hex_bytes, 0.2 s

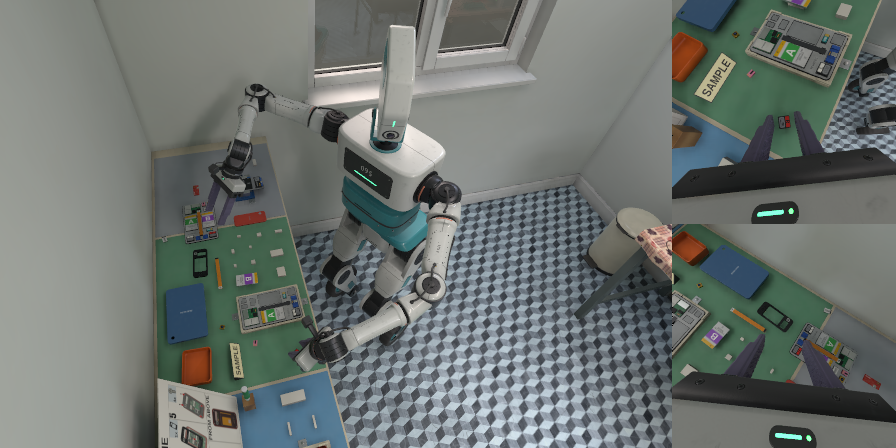R -364 1140 963, -38 86 -33, -65 0 76, 70. L -57 1262 532, -39 86 33, 65 0 76, 38. Base. Camera 2122, 4 77 63, 100 -5 0

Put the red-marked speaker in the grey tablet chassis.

80080080080080080074C8007EF870800800800B3F800800800
